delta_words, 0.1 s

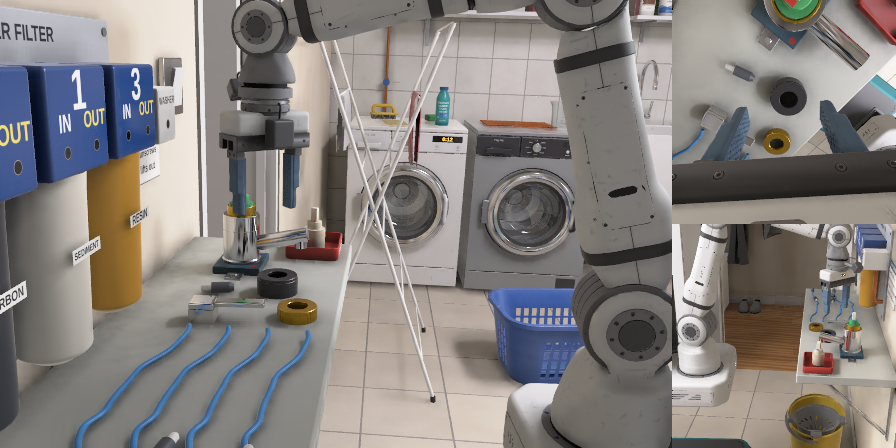R -90 189 833, 0 100 0, 79 0 62, 67. Camera 311, 1 25 97, 100 -3 0

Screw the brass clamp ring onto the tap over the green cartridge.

R right 16 down 16 near 32 ccw 16
